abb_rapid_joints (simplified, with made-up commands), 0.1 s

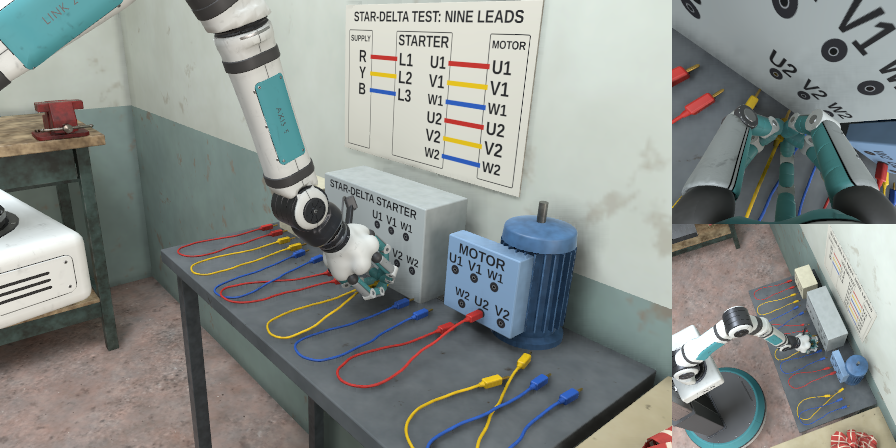R joints 11 47 114 -3 -26 109, 676 -113 42, 69 -11 -72, -37 -90 -21, 6, tips 0 -11 140, 6 -3 137, 5 7 139, -4 13 141, -11 -9 141. Torso joints 718. Base. Camera -56 -674 493, 69 63 -35, 68 -74 0
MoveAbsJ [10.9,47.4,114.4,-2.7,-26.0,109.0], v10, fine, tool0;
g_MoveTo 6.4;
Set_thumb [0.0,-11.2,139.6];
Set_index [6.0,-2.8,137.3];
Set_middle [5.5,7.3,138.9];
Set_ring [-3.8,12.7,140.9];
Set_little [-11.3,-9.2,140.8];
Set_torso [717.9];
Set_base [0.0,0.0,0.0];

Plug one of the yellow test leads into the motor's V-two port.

MoveAbsJ [14.7,42.1,119.1,-7.9,-25.4,111.4], v300, fine, tool0;
g_MoveTo 0.0;
Set_thumb [0.0,0.3,131.4];
Set_index [-9.3,2.9,124.1];
Set_middle [-5.8,-8.3,123.8];
Set_ring [6.4,-9.0,122.3];
Set_little [9.3,4.9,122.9];
